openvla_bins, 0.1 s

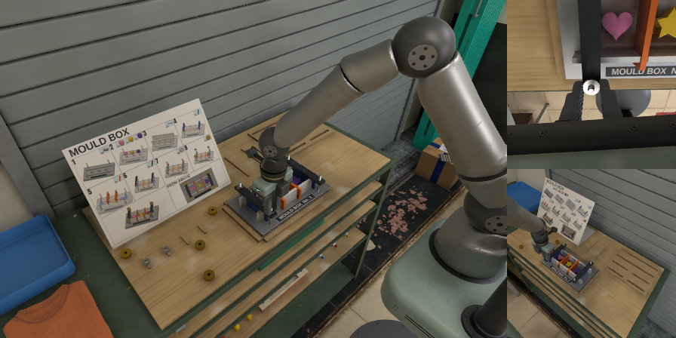R 50 108 964, 0 76 64, 71 -46 54, 21. Camera 807, 0 -77 -64

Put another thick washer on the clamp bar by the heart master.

128 129 128 128 128 128 0
